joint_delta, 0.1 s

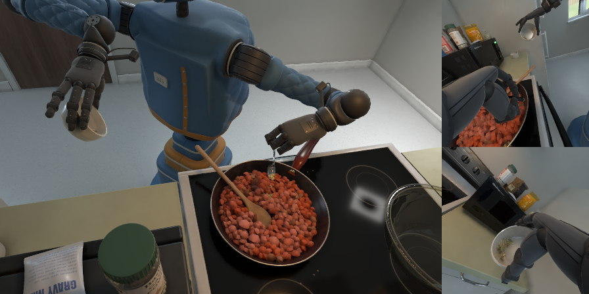R joints 121 22 -91 119 -133 69 -106, 513 53 214, 48 13 -87, 71 53 47, 96, tips 11 -14 120, 29 110 121, 6 107 127, -22 144 97. L joints 134 134 -92 128 -55 85 163, 246 430 124, 7 -41 -91, -87 41 -25, 0, tips 15 -36 108, 24 -51 109, 6 -44 69, -13 -41 62. Torso joints 295. Camera 772 538 644, -61 -31 -73, -52 85 8

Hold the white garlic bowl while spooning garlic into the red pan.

R500500500500499500500495t501517505i499488504m500487501r500500500 L464508481459561473477500t502496498i500504498m500500500r500500500
